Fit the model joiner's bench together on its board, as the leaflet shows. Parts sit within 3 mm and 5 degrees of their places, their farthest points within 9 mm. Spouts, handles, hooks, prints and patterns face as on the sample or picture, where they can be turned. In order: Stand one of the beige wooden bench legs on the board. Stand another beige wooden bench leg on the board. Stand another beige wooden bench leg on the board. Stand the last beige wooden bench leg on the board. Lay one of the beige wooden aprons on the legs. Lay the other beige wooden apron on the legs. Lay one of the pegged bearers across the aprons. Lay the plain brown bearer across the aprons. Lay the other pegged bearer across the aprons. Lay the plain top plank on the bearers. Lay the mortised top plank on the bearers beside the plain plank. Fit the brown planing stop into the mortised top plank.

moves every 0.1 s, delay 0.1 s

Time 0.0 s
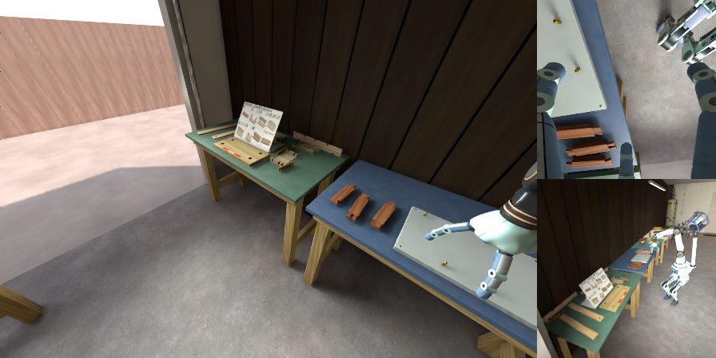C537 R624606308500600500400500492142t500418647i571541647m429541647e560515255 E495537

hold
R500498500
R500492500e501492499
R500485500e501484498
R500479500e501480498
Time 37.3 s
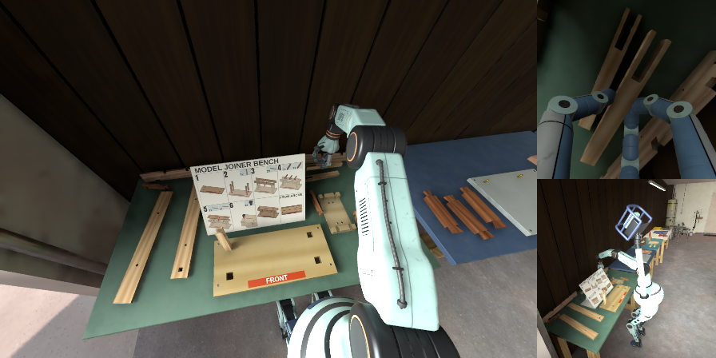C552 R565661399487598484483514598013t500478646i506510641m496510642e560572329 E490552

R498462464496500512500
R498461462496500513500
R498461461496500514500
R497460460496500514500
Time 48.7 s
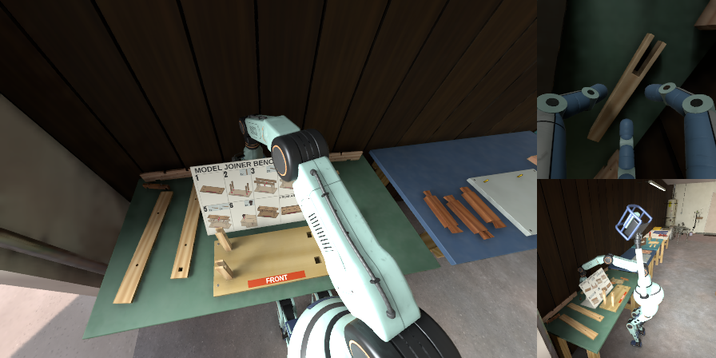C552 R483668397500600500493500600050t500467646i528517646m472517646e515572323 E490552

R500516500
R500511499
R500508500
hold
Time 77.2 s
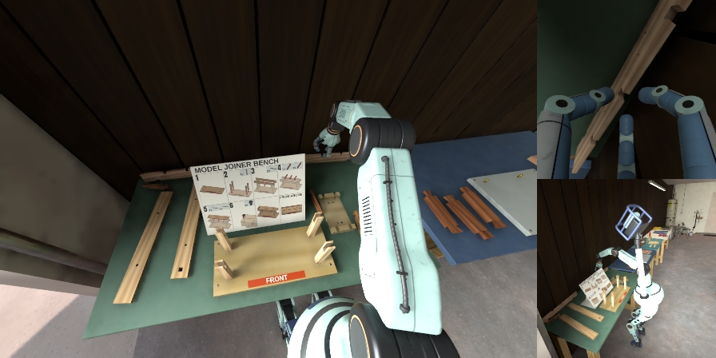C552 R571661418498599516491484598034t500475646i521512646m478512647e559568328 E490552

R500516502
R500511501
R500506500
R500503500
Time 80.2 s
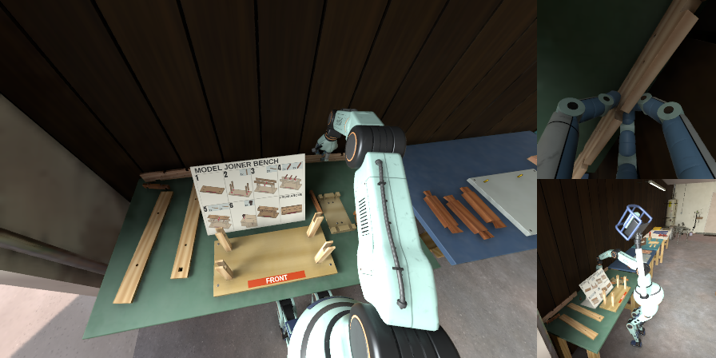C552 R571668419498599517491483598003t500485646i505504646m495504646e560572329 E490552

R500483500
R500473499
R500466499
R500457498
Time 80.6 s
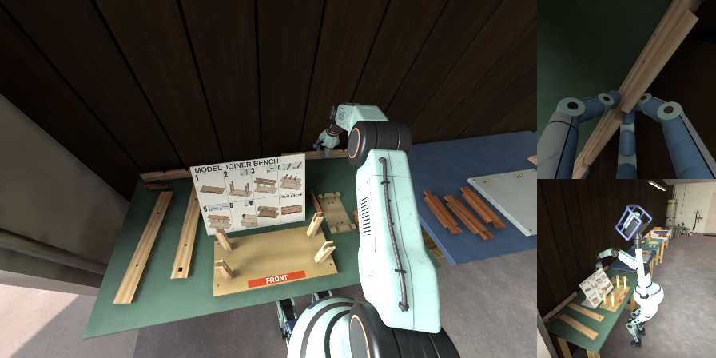C552 R571659419498599517491483598003t500485646i505504646m495504646e559568328 E490552

R501452496
R504450488
R507451480499499500500
R510453474
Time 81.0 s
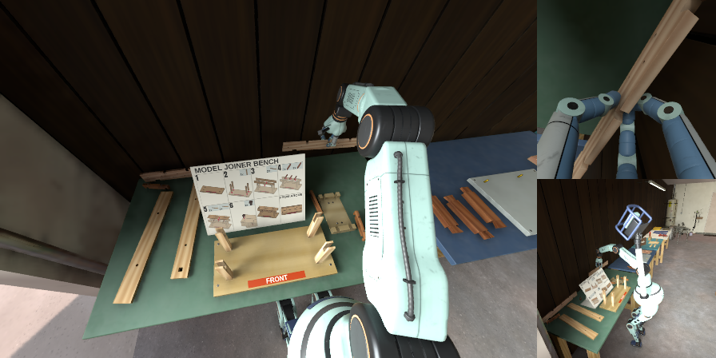C552 R572639415498599517491483598003t500485646i505504646m495504646e559556323 E490552

R511455472498499500500
R510456471
R511457470498499499500
R511458468497499499500
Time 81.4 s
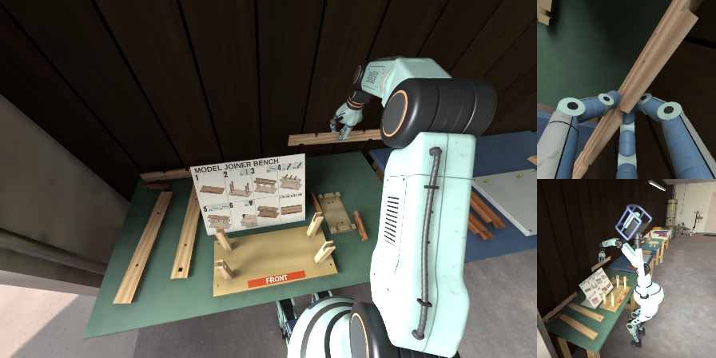C552 R576619403498599515489485598003t500485646i505504645m495504646e560539311 E490552

R511459466497499500500
R512460464497499500500
R511465462497499500500
R511474457497499499500
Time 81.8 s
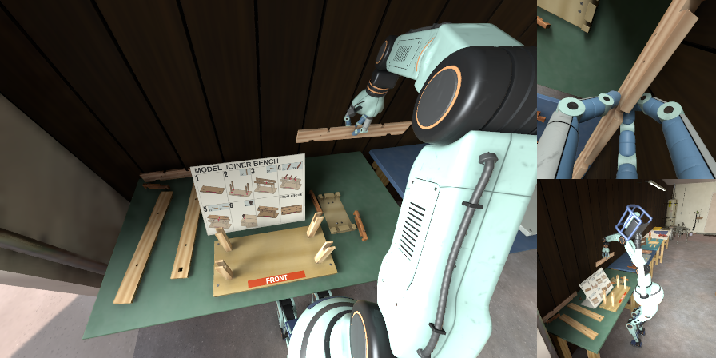C552 R581602388498599512488488599003t500485646i505504645m495504646e560527298 E490552

R510484452497499499500
R508497449496499500500
R504509448496499500500
R502517450496499499500
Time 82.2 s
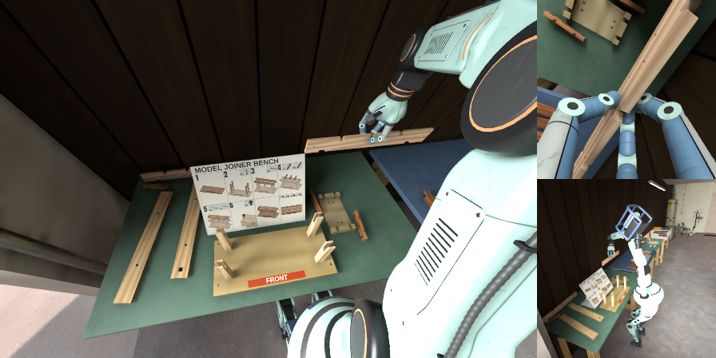C552 R584598364499600508486492599003t500485646i505504645m495504646e557514279 E490552

R500519451496499499500
R500520455497499500500
R499518460497499500500
R499516465497499500500
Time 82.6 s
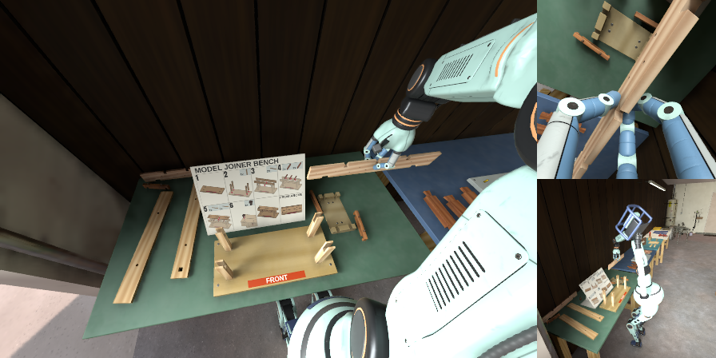C552 R584606344499600504485496599003t500485646i505504645m495504646e554510267 E490552

R499514470497499500500
R499511477
R500508482498500499500
R500504490
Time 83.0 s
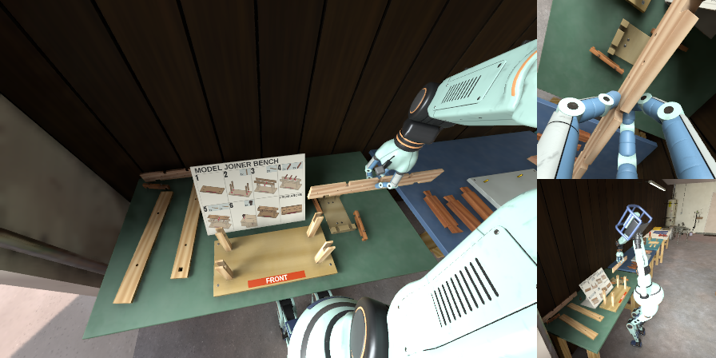C552 R584612333500600501484499599003t500485646i505504645m495504646e552508262 E490552

hold
hold
R500500500
hold
B499502500
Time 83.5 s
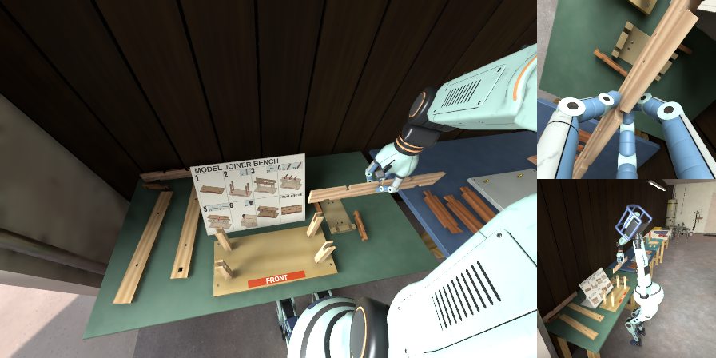C552 R584612332500600500484500599003t500485646i505504645m495504646e552508262 E490552

B499505500
B499509500
B499513500
B499517500
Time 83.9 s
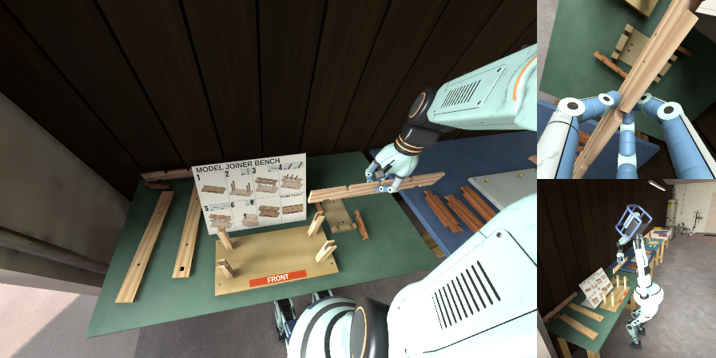C552 R584612332500600500484500599003t500485646i505504645m495504646e551508262 E490552

B498520500
B497523500
B497527500
B497529501
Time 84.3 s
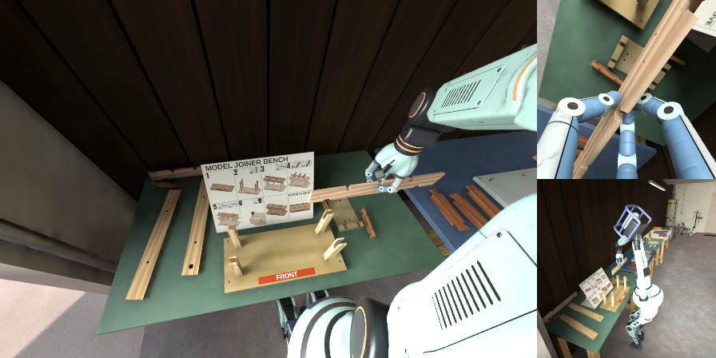C552 R584612332500600500484500599003t500485646i505504645m495504646e550508261 E490552

B497532501
B497533500
B497535500
B497536500
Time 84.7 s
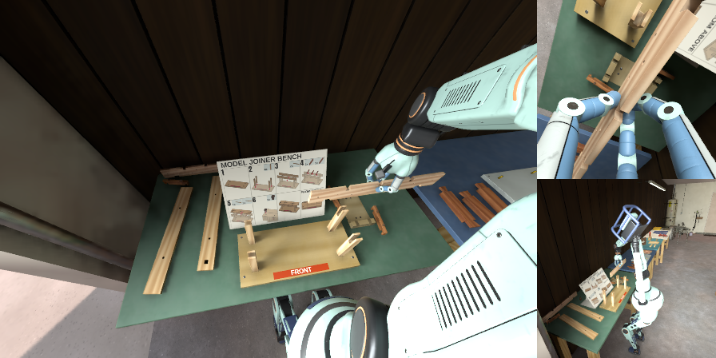C552 R584612332500600500484500599003t500485646i505504645m495504646e550508261 E490552

B496538500
B496539500
B496538500
B496539501
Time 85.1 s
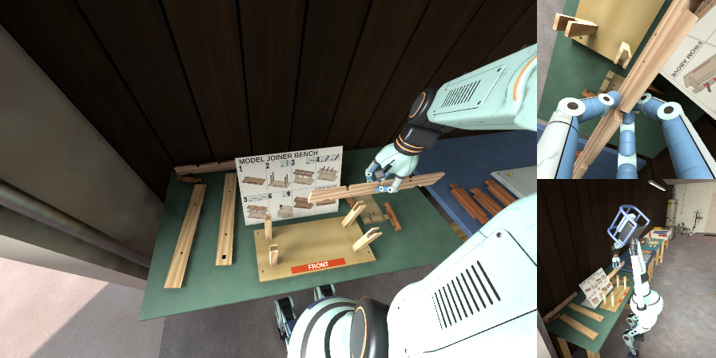C552 R584612332500600500484500599003t500485646i505504645m495504646e550508261 E490552

B496538501
B497537500
B497535500
B497534500
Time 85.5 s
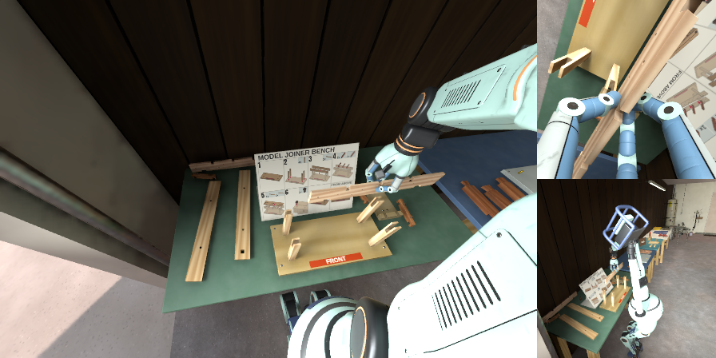C552 R584612332500600500484500599003t500485646i505504645m495504646e552508262 E490552

B496532500
B497530500
B497527500
B498525500
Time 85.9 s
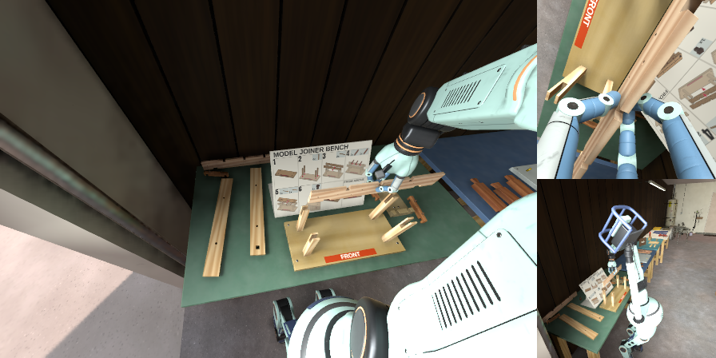C552 R584612332500600500484500599003t500485646i505504645m495504646e552508262 E490552

B498522500
B498519501
B498514501
B499511500
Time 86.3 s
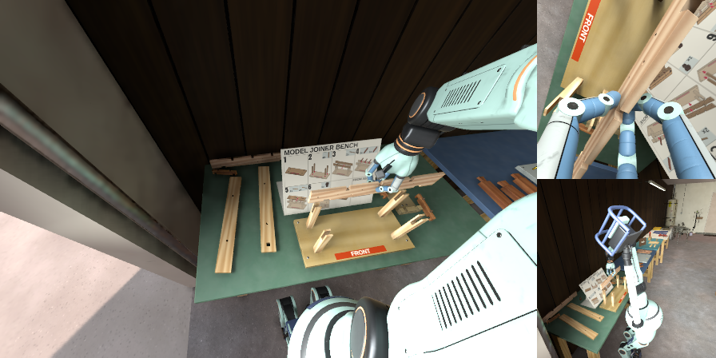C552 R584612332500600500484500599003t500485646i505504645m495504646e551508262 E490552

B500507500
hold
hold
hold
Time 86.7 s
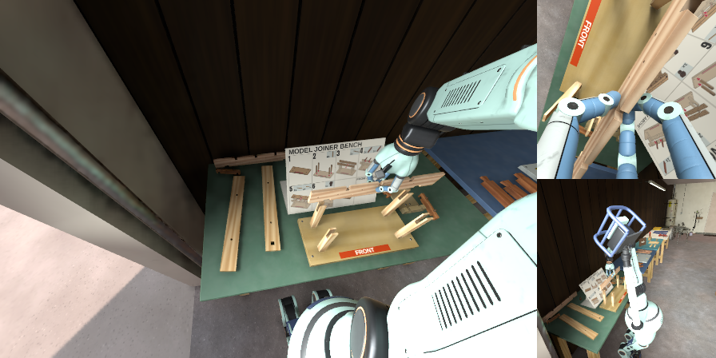C552 R584612332500600500484500599003t500485646i505504645m495504646e552508262 E490552

hold
hold
hold
hold
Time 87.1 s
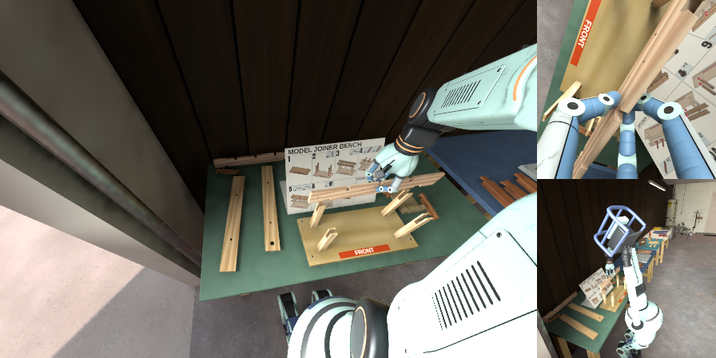C552 R584612332500600500484500599003t500485646i505504645m495504646e552508262 E490552

R501503501
R501507502
R501511502
R501513501
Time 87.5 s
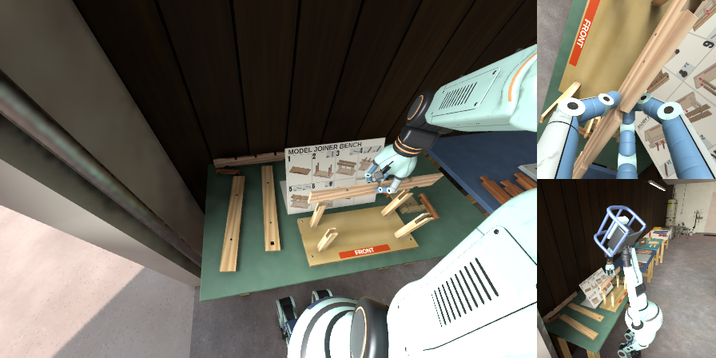C552 R584614333500600500484500599003t500485646i505504645m495504646e552508263 E490552

R500512500
R500509500500501500500
R500505500
R500502500500500500500
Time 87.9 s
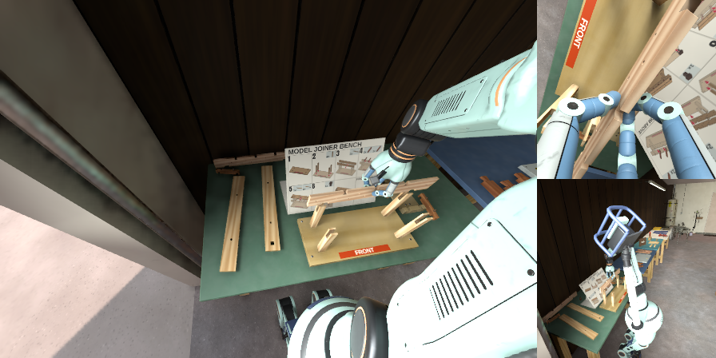C552 R584619333500600500485500599003t500485646i505504645m495504646e553509266 E490552

hold
hold
R498499499499500500500
R496500499
R497501500
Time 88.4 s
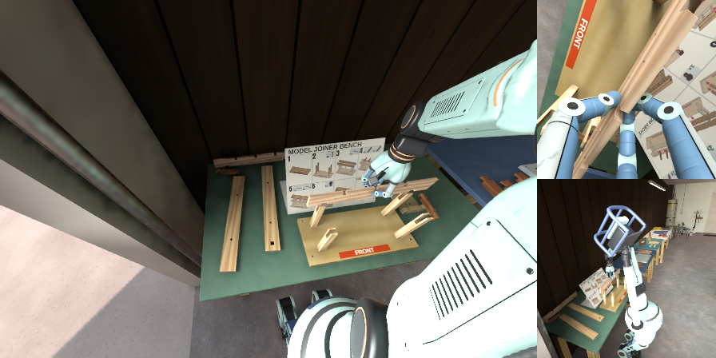C552 R584619333500600500484500599003t500485646i505504645m495504646e553509266 E490552

R499502500
R500503500
R500503500
R500504500
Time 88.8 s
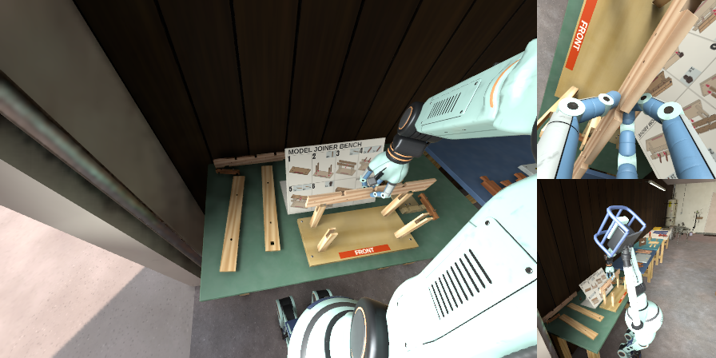C552 R583620333500600499484501599003t500485646i505504645m495504646e553509266 E490552

R500505500
R500505500
R500506500
R501507500
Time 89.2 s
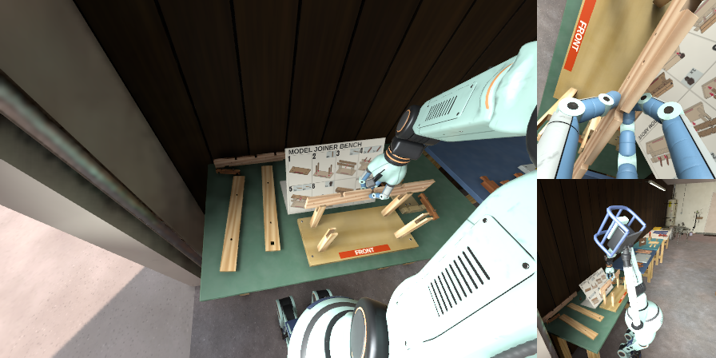C552 R583622333500600499484501599003t500485646i505504645m496504646e554510268 E490552

R501506500
R500505500
R500505500
hold
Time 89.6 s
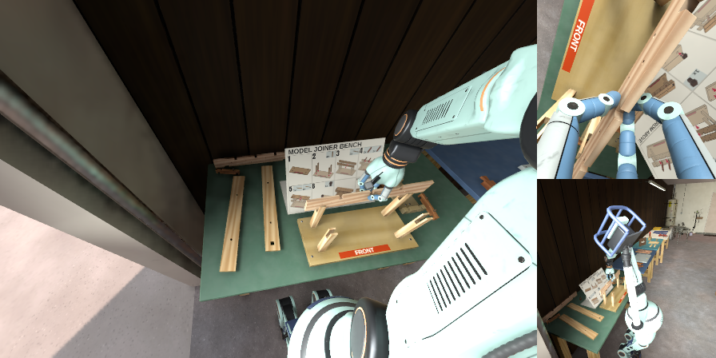C552 R583625333500600499484501599003t500485646i505504645m496504646e554510269 E490552

hold
R500506500
R500509500
R500511500
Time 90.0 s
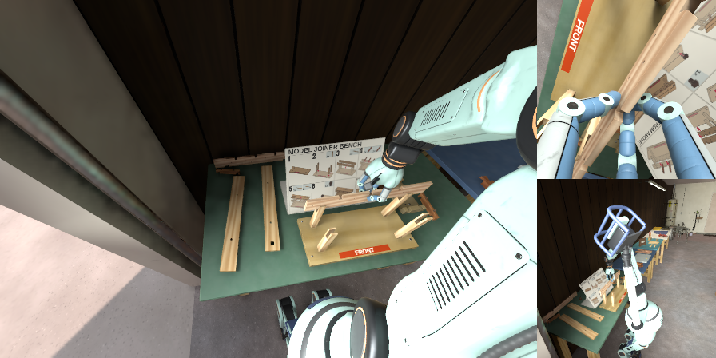C552 R583626333500600499484501599003t500485646i505504645m496504646e555510270 E490552

R501512500t500527483
R501513500
R501512500
R500509500
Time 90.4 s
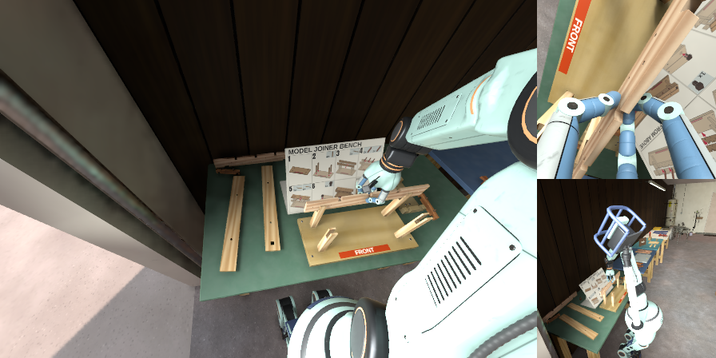C552 R584629333500600499484501599003t500485646i505504645m496504646e555511272 E490552

hold
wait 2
R500504500
R500505500
R500506500
